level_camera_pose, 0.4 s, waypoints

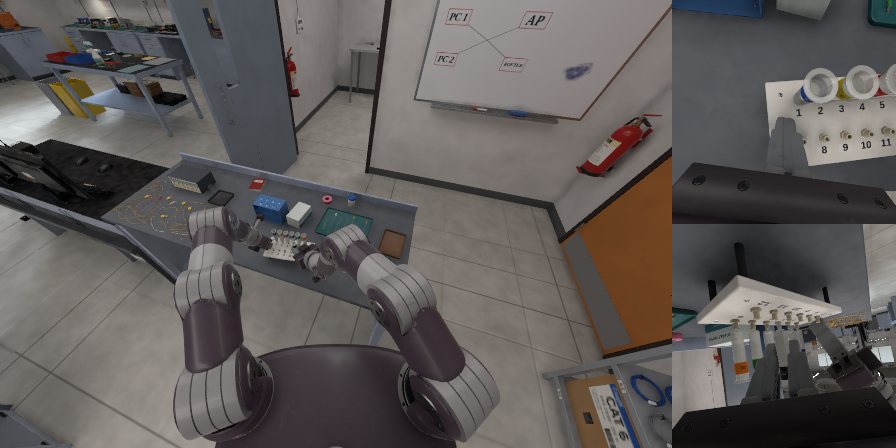R -165 772 537, -58 47 66, -75 0 -66, 15. L -297 813 588, 18 90 38, 90 0 -43, 0. Base. Camera 881, 0 75 66, 100 0 0
R459693384442547566425500434015 L426703397518590538590500457000 B500500500

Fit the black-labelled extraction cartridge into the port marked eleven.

R459693385442547566425500434000 L426705397518591538590500457000
